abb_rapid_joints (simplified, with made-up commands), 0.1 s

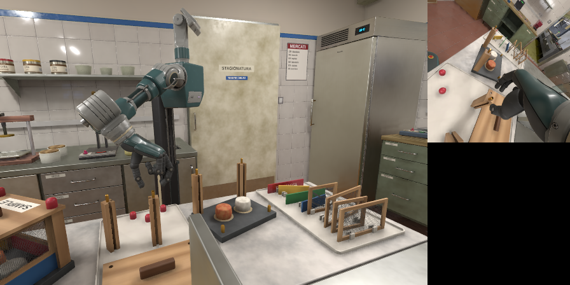R joints -18 55 47 75 88 -97 -79, 313 -580 190, 0 0 -100, 68 73 0, 39, tips 15 20 124, 23 74 126, 6 74 126, -10 40 66, -21 39 60. Torso joints 892. Base. Camera 717 -1018 406, -43 88 -19, 90 44 -2
MoveAbsJ [-18.0,54.9,47.2,75.5,87.8,-97.2,-79.5], v10, fine, tool0;
g_MoveTo 39.4;
Set_thumb [15.1,19.7,124.2];
Set_index [23.4,74.2,125.7];
Set_middle [6.0,74.0,125.5];
Set_ring [-10.0,40.2,66.0];
Set_little [-20.9,38.7,59.5];
Set_torso [891.5];
Set_base [0.0,0.0,0.0];

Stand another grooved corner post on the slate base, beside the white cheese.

MoveAbsJ [-17.7,54.4,46.1,74.7,87.4,-96.3,-80.5], v50, fine, tool0;
Set_thumb [15.2,19.6,124.2];
Set_index [23.4,74.3,125.7];
Set_ring [-10.1,40.4,66.1];
Set_little [-20.6,38.6,59.5];
Set_base [0.1,0.0,0.0];
